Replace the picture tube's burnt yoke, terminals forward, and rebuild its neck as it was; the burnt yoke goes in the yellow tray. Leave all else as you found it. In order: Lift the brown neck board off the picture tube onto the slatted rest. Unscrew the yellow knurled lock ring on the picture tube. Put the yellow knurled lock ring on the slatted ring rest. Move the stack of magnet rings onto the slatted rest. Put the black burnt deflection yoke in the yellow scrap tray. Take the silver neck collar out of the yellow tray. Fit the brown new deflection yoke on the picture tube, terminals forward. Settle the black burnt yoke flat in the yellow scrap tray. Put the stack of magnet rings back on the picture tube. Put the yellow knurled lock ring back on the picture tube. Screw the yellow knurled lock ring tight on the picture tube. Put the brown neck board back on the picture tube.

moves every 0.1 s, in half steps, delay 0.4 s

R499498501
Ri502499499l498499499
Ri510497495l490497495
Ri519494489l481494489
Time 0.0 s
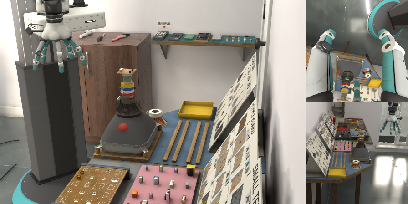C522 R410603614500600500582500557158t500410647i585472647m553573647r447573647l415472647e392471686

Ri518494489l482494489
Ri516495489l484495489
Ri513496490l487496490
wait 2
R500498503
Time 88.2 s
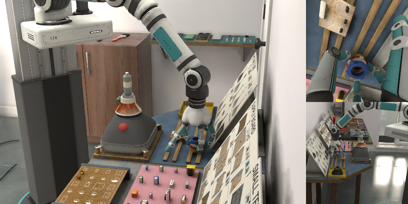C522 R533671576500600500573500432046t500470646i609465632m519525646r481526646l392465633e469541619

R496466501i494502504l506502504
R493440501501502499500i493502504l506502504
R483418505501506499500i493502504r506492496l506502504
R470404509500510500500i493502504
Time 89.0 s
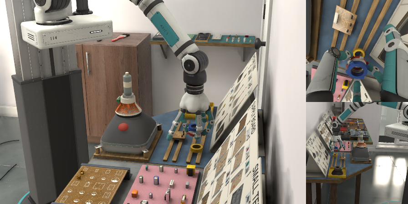C522 R529650577501600500569499428046t500470646i594470643m518525646r481525647l406469643e465523620

R436412522501526501500
R434412520501524501500
R434412520501524501500
R434414520501526501500
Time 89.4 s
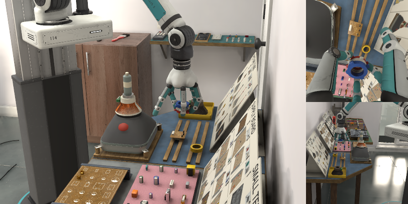C522 R518633581501600500557499418046t500470646i590471645m518525646r481525647l406469644e456501625

R434414520500526503500
R430420522500526503500
R423428526501528501500
R414450528501528501500
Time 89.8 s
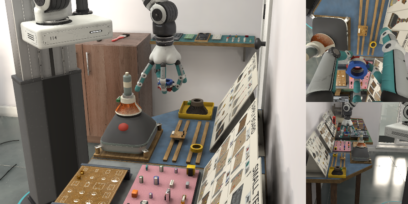C522 R502612586501600500538499407046t500470646i590471645m518525646r481525647l406469644e442484632

R407476529501526501500
R417500525501520501500
R438516519501514501500
R466524510501508501500
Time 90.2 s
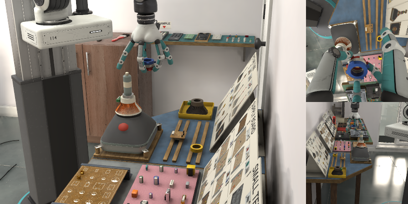C522 R487599591501600500520499402046t500470646i590471645m518525646r481525647l406469644e427471642

R486524505500504500500
R494514503
R496504501
hold
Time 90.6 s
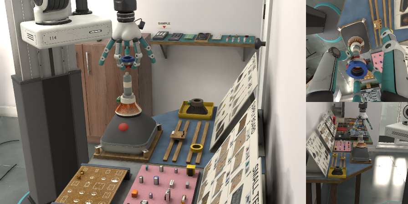C522 R474603595500600500508500400046t500470646i590471645m518525646r481525647l406469644e421468645

hold
hold
hold
hold
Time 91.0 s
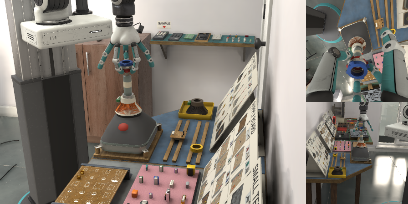C522 R473604595500600500508500400046t500470646i590471645m518525646r481525647l406469644e421468644

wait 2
R496508501
R496516501
R499518501
R499516501
R496510501m494494497r507492495
R496504501
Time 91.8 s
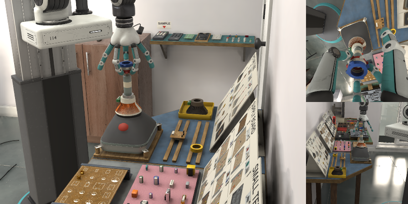C522 R473606595500600500508500400046t500470646i590471645m518525646r481525647l406469644e422469643

R497502500
R497502500
R497502500
R496502501
